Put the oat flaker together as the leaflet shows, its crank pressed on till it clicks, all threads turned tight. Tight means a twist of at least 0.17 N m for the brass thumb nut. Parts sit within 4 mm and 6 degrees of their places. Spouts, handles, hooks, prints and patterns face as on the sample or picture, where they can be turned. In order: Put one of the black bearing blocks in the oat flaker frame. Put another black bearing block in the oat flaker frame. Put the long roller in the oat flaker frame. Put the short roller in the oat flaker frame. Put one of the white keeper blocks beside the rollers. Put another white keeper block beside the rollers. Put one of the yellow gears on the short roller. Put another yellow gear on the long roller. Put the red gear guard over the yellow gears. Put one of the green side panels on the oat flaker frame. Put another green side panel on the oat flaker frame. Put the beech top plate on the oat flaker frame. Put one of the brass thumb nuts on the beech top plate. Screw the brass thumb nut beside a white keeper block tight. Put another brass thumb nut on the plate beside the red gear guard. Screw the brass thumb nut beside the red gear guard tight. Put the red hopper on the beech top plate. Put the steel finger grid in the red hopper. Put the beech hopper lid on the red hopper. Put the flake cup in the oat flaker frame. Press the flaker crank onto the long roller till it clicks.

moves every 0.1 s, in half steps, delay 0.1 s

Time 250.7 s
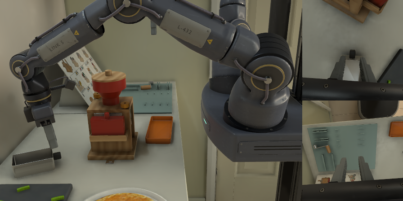C521 R500548563500600500497500400025e576469557 L428605441512599504537499407030e489509427

L509522502
L509536502502500500500
L509542502
L506534501
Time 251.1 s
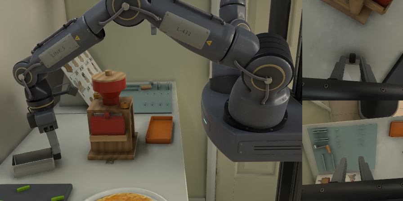C521 R500548563500600500497500400025e576469557 L429611442512599505537500407030e488512427

L506520501
L504508499
hold
hold
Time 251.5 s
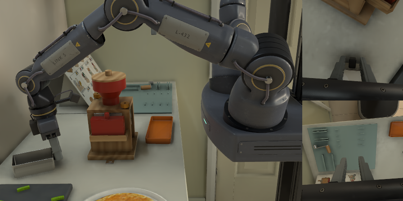C521 R500548563500600500497500400025e576469557 L430614442512599505537500407030e487513427

L502498500500500500480
hold
hold
hold
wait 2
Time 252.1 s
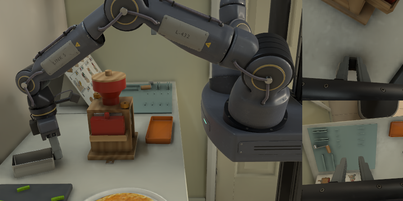C521 R500548563500600500497500400025e576469557 L430614442512599505537500407015e487513427

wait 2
L506492492500504502500
L511484485500508502500
L522482470500516500500
L531484458500524500500
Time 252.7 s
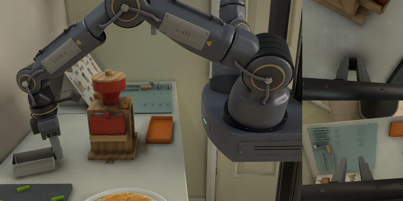C521 R500548563500600500497500400025e576469557 L432612439512599504531500405015e489510425

L537490450500530500500
L539492448500532502500
L537498450500532502500
L536500452498530500500
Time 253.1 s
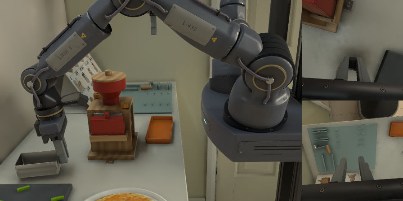C521 R500548562500600500497500400025e576469557 L439611429512599502509501400015e492503418

L530500460498524500500
L520498473500516500500
L511498487
hold
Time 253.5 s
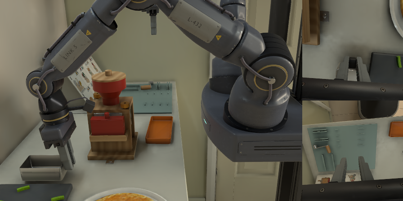C521 R500548562500600500497500400025e576469557 L444611423513599500496500400015e494501415

L502498500
R504500499
L502498500500500502500 B499500500
B490500500
B475500500
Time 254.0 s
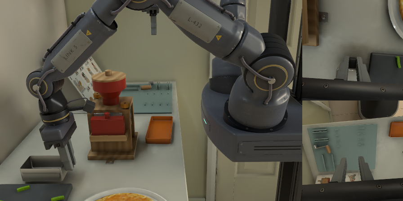C521 R500548562500600500497500400025e577469557 L444612423513599500496500400015e496501415

B460500500
B452500500
B452500500
B461500499
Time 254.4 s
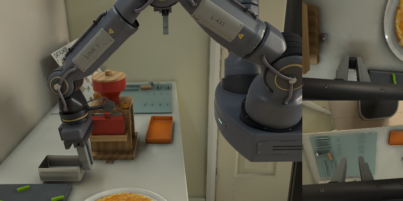C521 R518548562500600500497500400025e596470556 L461611422512599500496500400015e514500414

B476500499
hold
hold
hold
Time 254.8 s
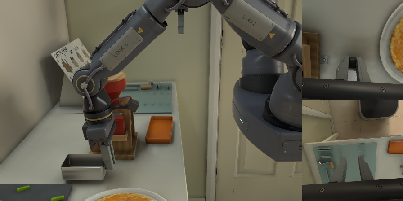C521 R526548562500600500496500400025e601469556 L469611422512599500496500400015e519501414

hold
hold
hold
hold
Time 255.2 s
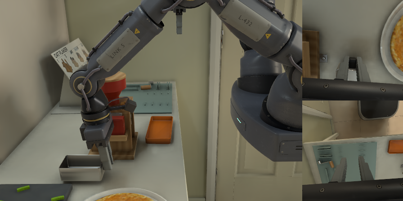C521 R526548562500600500496500400025e601469556 L469611422512599500496500400015e519501414

hold
L502500500
L502504500
L502508500
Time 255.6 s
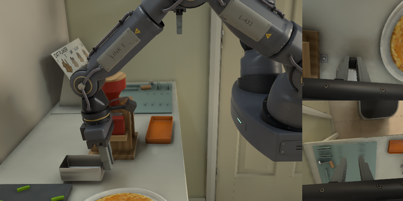C521 R525548562500600500496500400025e601469556 L469612422512599500496500400015e519501414

L502510500
L502510500
L502508500
hold
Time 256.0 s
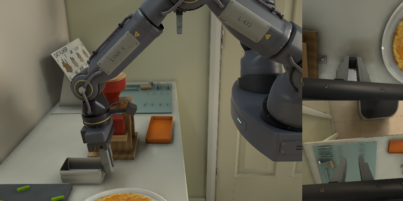C521 R525548562500600500496500400025e601469556 L469614422512599500496500400015e518502414

L502498500
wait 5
L502498500500500500510
hold
hold
L502498500500500500500
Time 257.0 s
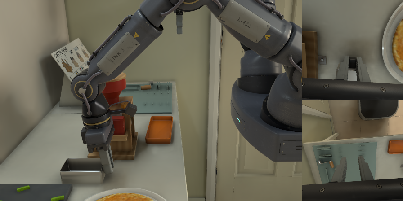C521 R525548562500600500496500400025e601469556 L469614422513599500496500400015e518502414

hold
hold
L502500500499500504500
L502500500500500510500
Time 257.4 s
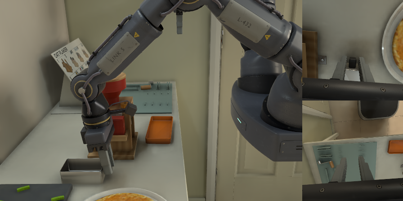C521 R525548562500600500496500400025e601469556 L469614422512599499496500400025e518502414

L500500500501500520500
L500498498501500529500
L501496498500500535500
L502496500501500537500
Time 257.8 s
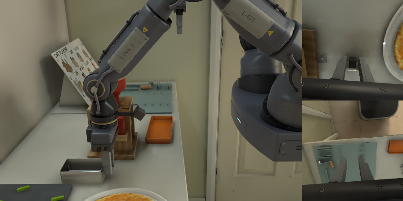C521 R525548562500600500496500400025e601469556 L468614422494600500496500400025e523496414

L502496500501500537500
L502498500502500534500
L502496500502500534500
L502498500501500537500
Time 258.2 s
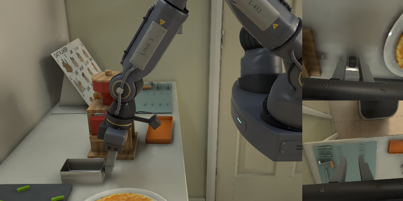C521 R525548562500600500496500400025e601469556 L469614422469595501496500400025e527491417

L500496500500500535500
L500498500501500531500
L502496500502500524500
hold
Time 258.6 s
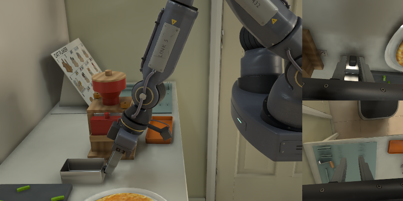C521 R525548562500600500496500400025e601469556 L469614423449586502496500400025e527490424

hold
hold
L498504499500500502500
L496506499500500502484
hold
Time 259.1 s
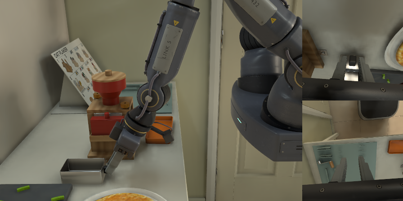C521 R525548562500600500496500400025e601469556 L468614422447585502497500400025e526491425

L500502500
hold
hold
hold
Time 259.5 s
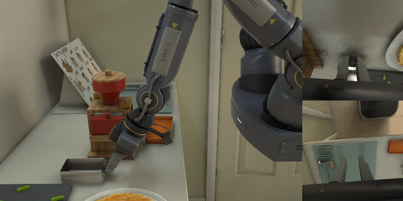C521 R525548562500600500496500400025e601469556 L468615423447585502497500400015e526491425

hold
L502500500500500500504
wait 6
L502484500
L508468498
L533452498
L565446499500500500500
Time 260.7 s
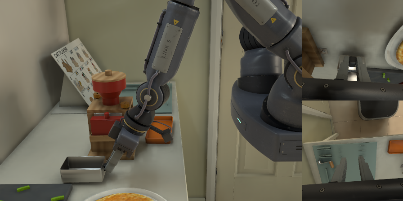C521 R525548562500600500496500400025e601469556 L469611422448585502497500400015e531487424

L590450499500500498500
L601460500501500496500
L608468505501500496500
L608470513499500496500
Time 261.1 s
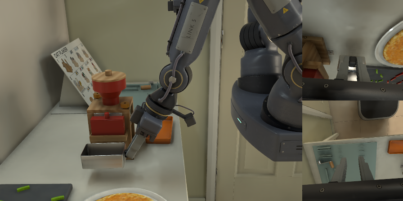C521 R526548562500600500496500400025e601469556 L488601423450586502497500400015e545476424

L605470526499500496500
L599470542501500496500
L581472565501500496500
L562476586499500496500
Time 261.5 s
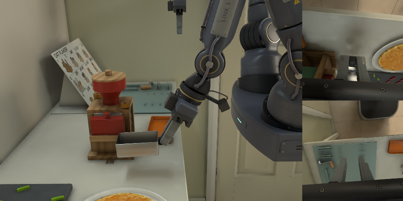C521 R526548562500600500496500400025e601469556 L508596429452588502497500400015e560468432

L537484602499502496500
L516492609499502496500
L501504607
L495516600501500498500
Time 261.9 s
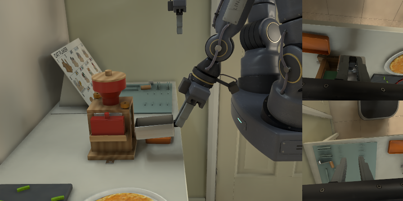C521 R525548562500600500496500400025e601469556 L515593450456590501496499400015e573470453

L495538563
L498554525
L500552502
L501538498
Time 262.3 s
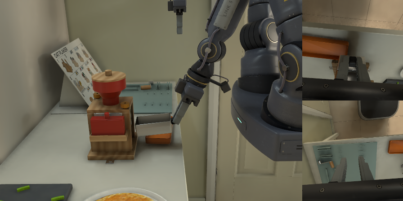C521 R525548562500600500496500400025e601469556 L514602461456590501497500400015e566477463

L501520498
hold
hold
hold
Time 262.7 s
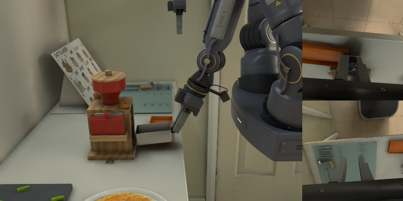C521 R525548562500600500496500400025e601469556 L514606461457590502496500400015e563479465

L500500498500500502500
L498502499
L493502498501500504500
L491500498
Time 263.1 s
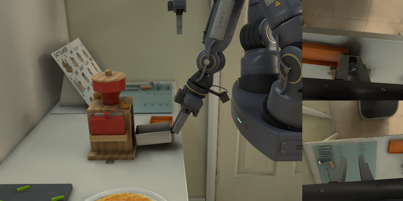C521 R525548562500600500496500400025e601469556 L513607461456590502496500400015e562479465

L491500498
L489498498
L489498498
L489498498
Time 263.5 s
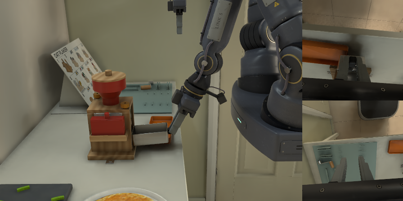C521 R525548562500600500496500400025e601469556 L511607461455589502496500400015e560480465

L491500498
L489500498
L490500500
L490500500
